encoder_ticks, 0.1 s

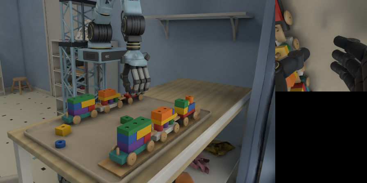R joints 26 32 -7 116 7 32 -24, 556 -307 118, 0 0 -100, 97 -25 0, 45, tips 0 -35 176, 30 33 178, 0 33 178, -30 33 178. Torso joints 485. Base. Camera 1096 -1063 357, -54 80 -26, 82 57 2
2347,2417,1971,3367,2133,2412,1775,45,0,-35,176,30,33,178,0,33,178,-30,33,178,485,0,0,2048

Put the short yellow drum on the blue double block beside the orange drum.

2366,2476,1952,3277,2160,2434,1771,45,0,-35,176,30,32,178,0,33,178,-30,33,178,485,0,0,2048
